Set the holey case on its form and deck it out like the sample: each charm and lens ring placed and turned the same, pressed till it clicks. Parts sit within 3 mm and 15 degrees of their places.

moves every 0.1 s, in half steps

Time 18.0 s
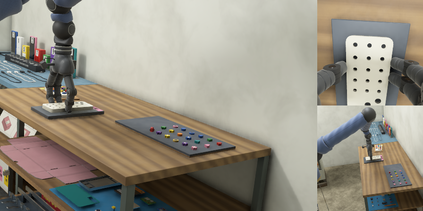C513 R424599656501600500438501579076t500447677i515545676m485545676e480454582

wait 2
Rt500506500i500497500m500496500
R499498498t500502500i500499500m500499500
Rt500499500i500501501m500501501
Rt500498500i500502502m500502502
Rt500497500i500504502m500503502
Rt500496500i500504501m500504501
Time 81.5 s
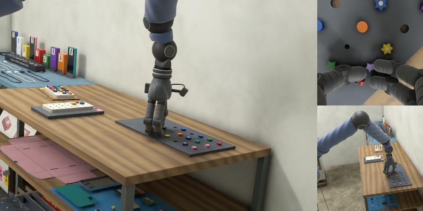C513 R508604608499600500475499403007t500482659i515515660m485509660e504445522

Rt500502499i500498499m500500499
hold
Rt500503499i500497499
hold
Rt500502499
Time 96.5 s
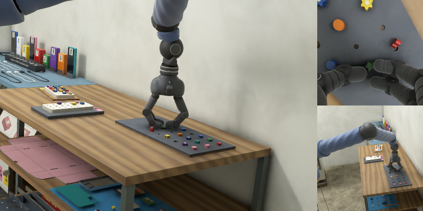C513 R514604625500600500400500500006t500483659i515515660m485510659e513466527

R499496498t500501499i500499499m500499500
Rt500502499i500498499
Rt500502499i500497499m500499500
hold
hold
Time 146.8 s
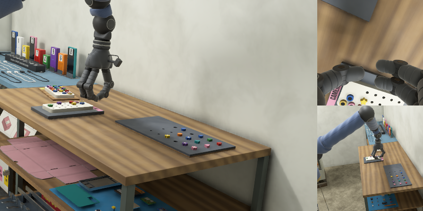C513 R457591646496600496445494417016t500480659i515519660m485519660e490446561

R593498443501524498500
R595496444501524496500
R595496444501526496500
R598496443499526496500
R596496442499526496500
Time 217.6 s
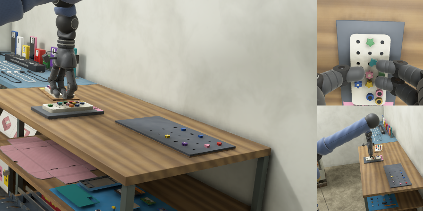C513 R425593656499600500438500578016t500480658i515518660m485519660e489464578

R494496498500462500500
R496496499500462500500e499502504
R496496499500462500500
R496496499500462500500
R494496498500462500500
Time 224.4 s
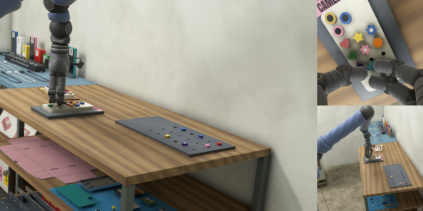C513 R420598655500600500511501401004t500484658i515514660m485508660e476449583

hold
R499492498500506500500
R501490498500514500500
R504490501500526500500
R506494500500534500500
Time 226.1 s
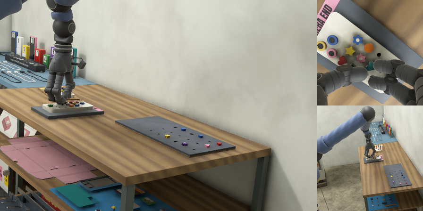C513 R423597656500600500469501405004t500485658i515514660m485508660e479452581

R498500499
R499502498
R499502498
R499502498
hold
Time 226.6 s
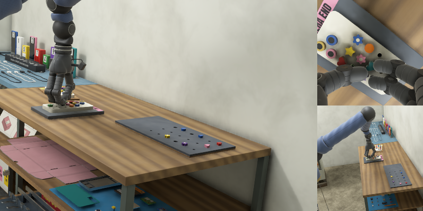C513 R423598657500600500469501405004t500485658i515514660m485508660e479452582

hold
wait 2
Rt500501500
Ri500499500
Rt500499500i500501500m500501500
Rt500497500i500502500m500503500
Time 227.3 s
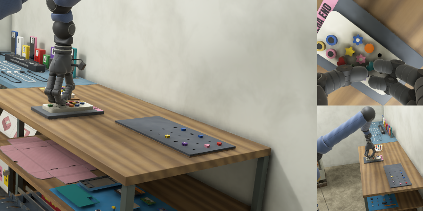C513 R423598657500600500469501405005t500484658i515515660m485508660e479452582

Rt500496500i500504500m500504500
Rt500495500i500505500m500505500
Rt500495500i500503500m500508500
hold
hold
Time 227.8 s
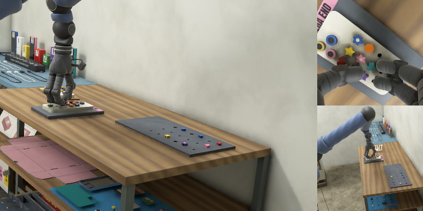C513 R423599657500600500469501405017t500478658i515519660m485517660e479452582

Rt500500501
R499496498t500501500
R499490498
R497484495t500501500
R498484485495502503500t500501500
R499490475491502504500
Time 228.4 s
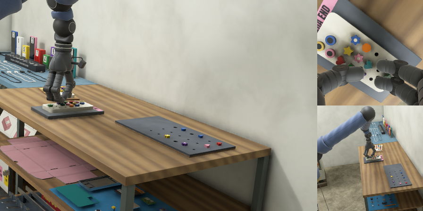C513 R423596655499600498468498405017t500479658i515519660m485518660e479452581

R499496473491500504500t500501500
R498500477491498502500
R498508485
R497514495498500501500
R499516498
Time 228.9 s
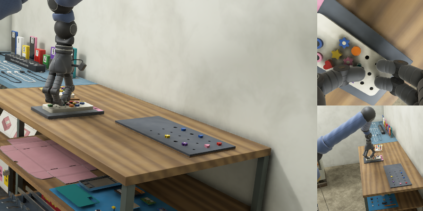C513 R423598651497600493469493405015t500481657i515519660m485518660e480452581

R499518498
R499522496t500498503
R499524498t500496505e502522515
R499524496t500495507m500501502e502522513
Rt500494508
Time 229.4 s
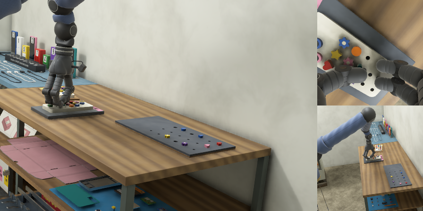C513 R423599651497600494469494405012t500484654i515519660m485519658e481454582

Rt500493509m500500503
Rt500492509
R499522496t500491509m500500504
R499516496t500490510
R499506496t500489510
R502488494498502499500t500489510m500501504
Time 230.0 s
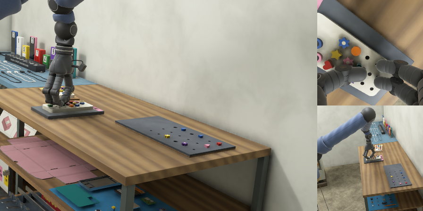C513 R423598651497600494468493405013t500483658i515519660m485517661e481454581

R509472492498504499500t500488509
R527464485498506499500m500501500
R549464474500510500500t500497501m500500498
R573470465501514498500t500506495
R591480459501516498500t500507493m500500498
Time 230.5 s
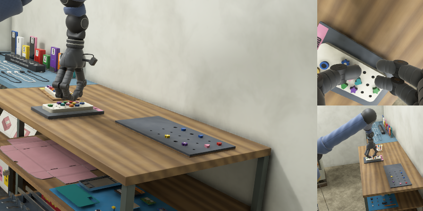C513 R435591646497600494460494408021t500476663i515519660m485519661e489453570

R599490458501518498500t500506495
R600496456501520498500e573550421
R596496457501520498500e566552423
R588498461501520498500e556548429
R583496463501518496500e543538437
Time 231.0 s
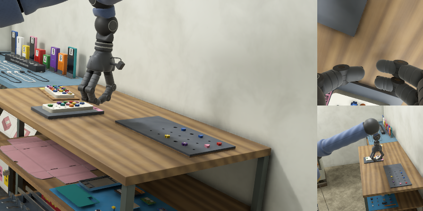C513 R460591635495600496445494417017t500480659i515519660m485519660e507465548

R579498464499518496500e524506446
R576498466499518496500e501464454
R586496462501522496500e484432454
R596494457501524498500e491444443
R604494455502524499500e504470437
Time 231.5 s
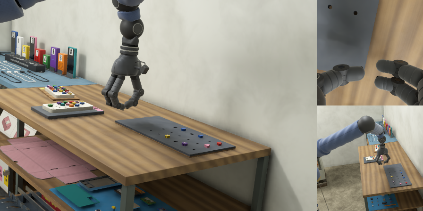C513 R482591625496600497430495428017t500480659i515519660m485519660e508456532

R602498454502524499500e511494441
R602498456501524496500
R602498456501524496500
R601496454501524496500
R598496455501524498500
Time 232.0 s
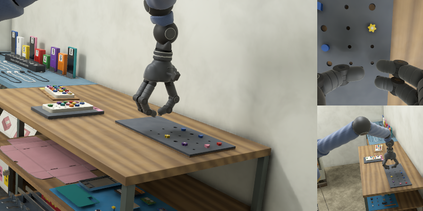C513 R509591613497600500416497445017t500480659i515519660m485519660e509453516

R600496456501524498500
R600498456501524496500
R602498454501524496500
R601496454501522498500
R600500456501520498500
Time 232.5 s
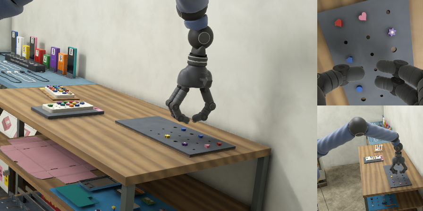C513 R536591602498600501407498464017t500480659i515519660m485519660e509451507

R598506455499520496500
R588518461499518496500
R571528468501514498500
R548536476501510498500
R529536485501508498500
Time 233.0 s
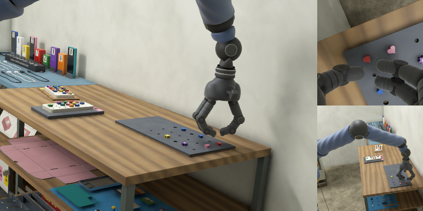C513 R554597594499600501403499476017t500480659i515519660m485519660e511455505

R512530493
R501522496501504498500
R497512497
R497506497
R499502498
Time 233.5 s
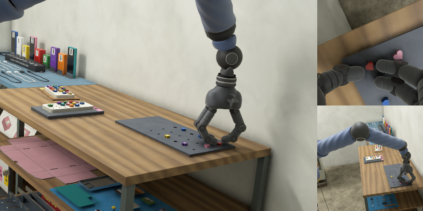C513 R556603593500600501402500479017t500480659i515519660m485519660e513458506

hold
hold
hold
R498494499500496500500
R498492499500492500500
R498494499501492498500
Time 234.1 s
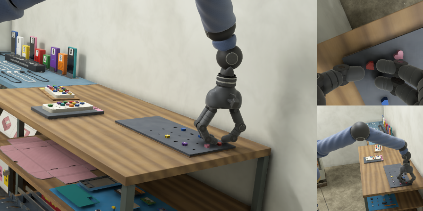C513 R556603593500600501403500475017t500480659i515519660m485519660e513458506

hold
R499496498500498500500
hold
R499496498
hold
Rt500504499i500495499m500496500
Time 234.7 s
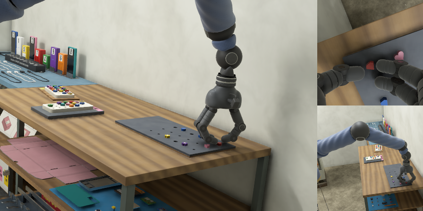C513 R556603593500600501403500474016t500480659i515519660m485519660e513458506

Rm500495500
Rt500504500i500495500
Rt500504500i500495500m500495500
Ri500495500m500495500
Rt500501500i500499500m500495500
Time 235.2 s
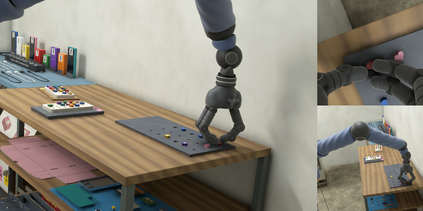C513 R556603593500600501403500474005t500485659i515513661m485511660e513458506

Rt500499499m500495500
Rt500501499i500498499m500500499
Rt500502499
Ri500497499m500501500
hold
hold
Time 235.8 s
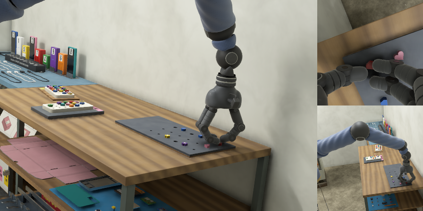C513 R556603593500600501403500474004t500484659i515513661m485510660e513458506

R496478499
R494460500
R485448502500496500500
R471450506500492500500
R449460519500486500500
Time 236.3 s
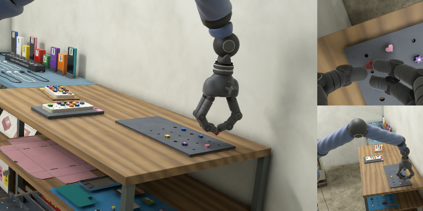C513 R552594595500600501405500470004t500485659i515513661m485509660e510453505

R425470531500482500500
R409482536500480500500
R399490540500478500500
R399496542500478500500
R399496542499476502500
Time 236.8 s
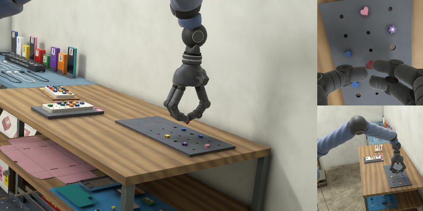C513 R528591606501600501412501453004t500485659i515513661m485509660e508449508

R397496541499474502500
R395498541502472501500
R397498541502472501500
R397496541499472502500
R397496541499472502500
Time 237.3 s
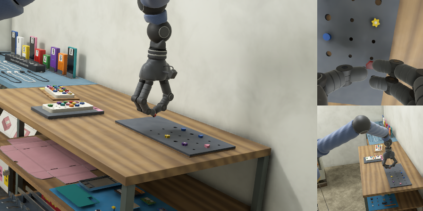C513 R504591616500600501425501434004t500485659i515513661m485509660e508452518

R399498542500472500500
R397496541500472500500e496516559
R397498541501472502500e492514564
R397498541501472502500
R399496542502472501500
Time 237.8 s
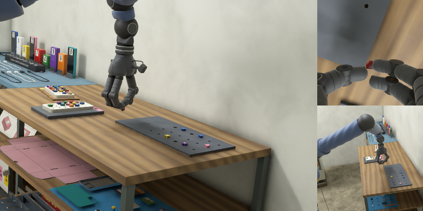C513 R475591629500600500446501416004t500485659i515513661m485509660e506454534

R399496540500474500500
R397496541500474500500
R397496541501474502500
R397496541501474502500
R397496541501476502500
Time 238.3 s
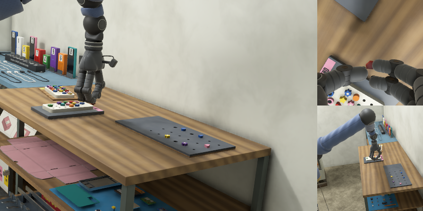C513 R449591641501600500468500405004t500485659i515513661m485509660e496450555

R399498542502478501500
R406502538501480502500
R420506531501482502500
R439510524501488502500
R456512516501492502500
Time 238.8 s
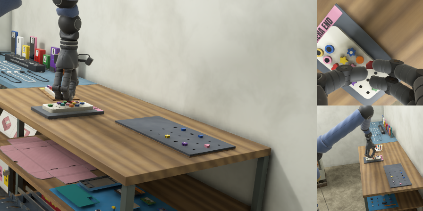C513 R428594650500600500482500402004t500485659i515513661m485509660e481445574

R477514508502494501500
R491514504
R498510501
R498508499
R499502498
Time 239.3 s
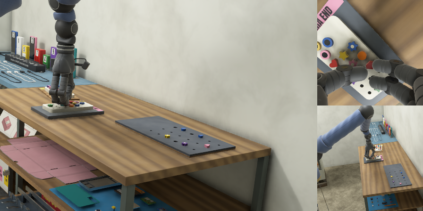C513 R426597651500600501484501401004t500485659i515513661m485509660e479446578

hold
hold
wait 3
R499498496
hold
hold
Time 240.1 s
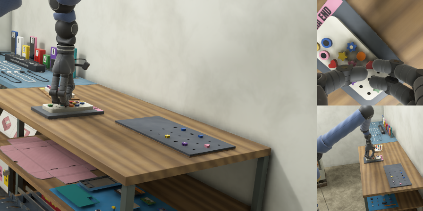C513 R426597651500600501484501401004t500485659i515513661m485509660e479447577

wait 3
R499500498
R499502498
R499502498
R499500498
hold
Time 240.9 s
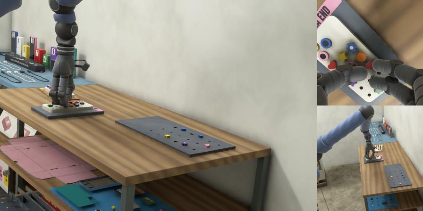C513 R426598651500600501484501401004t500484659i515513661m485509660e479447578

R499498498
hold
hold
Rt500501500i500499499
Rt500500501i500499500
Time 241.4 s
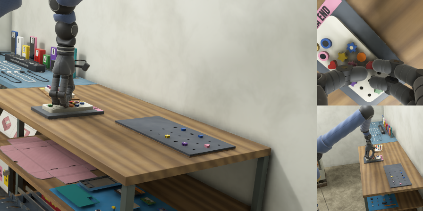C513 R426598651500600501484501401004t500485659i515513661m485509660e479447578

Rt500498500i500502500m500502500
Rt500497500i500503500m500503500
Rt500495500i500505500m500505500
Rt500494500i500505500m500507500
Rt500495500m500506500
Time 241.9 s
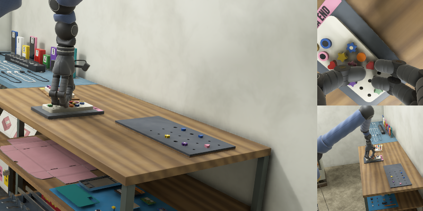C513 R426598651500600501484501401011t500482658i515516661m485513660e479447578

Rt500496500i500501499
hold
hold
R499492498t500501500
R499486498
R500484492498500501500t500503500
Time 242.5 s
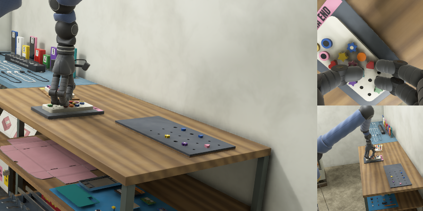C513 R426598651500600501484501401018t500478658i515518660m485518660e479447577

R504488480491500502500
R505494474489500501500
R503498476489500501500
R501504482
R501510490496500501500
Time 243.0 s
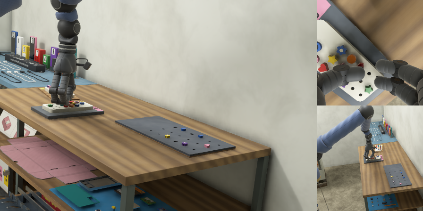C513 R427597646499600494484494401015t500480658i515518660m485518660e479446577

R499514496
R499516498
R499520498t500499502
R499524496t500497504
R499522496t500495506
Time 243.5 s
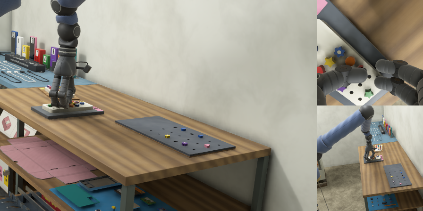C513 R427600646499600494484494401011t500484653i515518660m485518660e479448578

R500520494498500499500t500493508
Rt500492509
Rt500491510
Rt500490511
R500514492t500489512
R500508492t500487512
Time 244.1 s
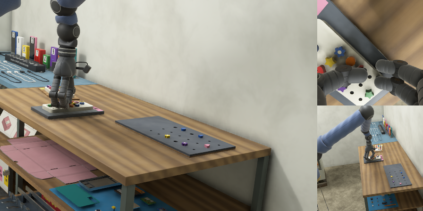C513 R427599646499600495484495401011t500484654i515518660m485518660e480448578

R502494492496502501500t500487512
R504478493496504501500t500486512
R518466488498510499500
R540464478498518499500
R560466465500526500500t500503497
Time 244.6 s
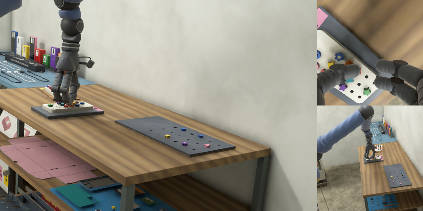C513 R432594644498600494477493403025t500470667i515518660m485518660e483446571

R577476457502532501500t500508493
R584486455501536498500t500509492
R583494457501538498500
R580496460501538498500
R577498462501538498500
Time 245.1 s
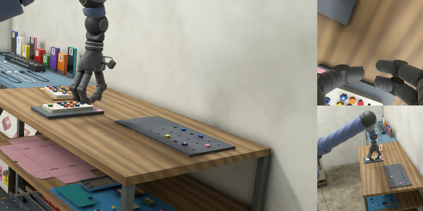C513 R452591633496600496448495415016t500480659i515518660m485518660e501454550

R576496461501538498500
R574496461501538496500e535524435
R574496461501538496500e526514439
R573496463501538496500
R573496463501538498500
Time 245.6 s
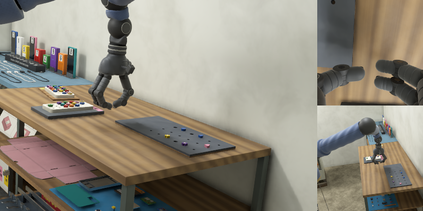C513 R472591624496600499422496437016t500480659i515518660m485518660e510459530

R571498462499538498500
R571498462499538496500
R571496462501538496500
R573496463501536498500
R576496461501536498500
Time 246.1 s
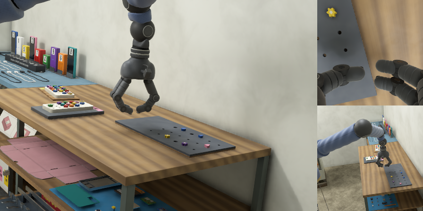C513 R491591614497600500406497467016t500480659i515518660m485518660e512457516

R578500460499538498500
R580502459501538496500
R580512459501536496500
R574522461501532498500
R559532469499528498500
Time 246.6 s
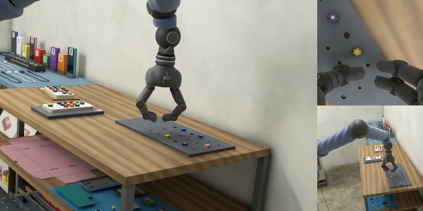C513 R511594604499600501400499499016t500480659i515518660m485518660e511455505

R537536481499522498500
R517534490501514498500
R506526493501508498500
R501514496
R499510498
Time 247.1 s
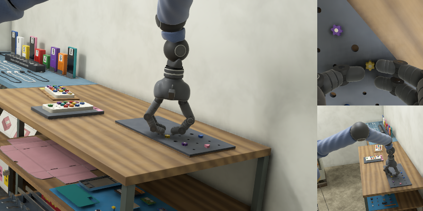C513 R517602601500600501401500511016t500480659i515518660m485518660e513458505

hold
hold
R497498497
hold
hold
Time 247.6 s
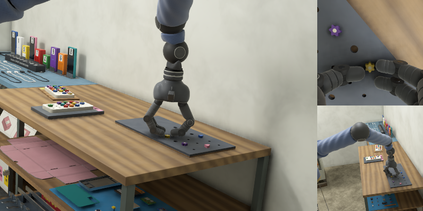C513 R517603601500600501401500511016t500480659i515518660m485518660e513459506

hold
R498496499
hold
R498496499
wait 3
R500498500500504500500t500504500i500495500m500495500
R500498500500508500500
Rt500504500i500495500
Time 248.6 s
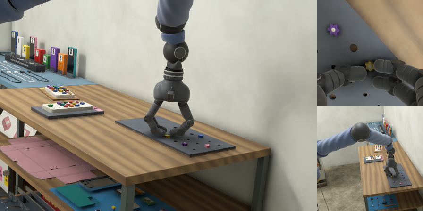C513 R517603601500600501401500514009t500483659i515514660m485514660e514460506

Rt500504500i500495500m500495500
Rt500499500i500499500
Ri500500499m500495500
Rt500501499i500498499m500499500
Rt500503499i500498499
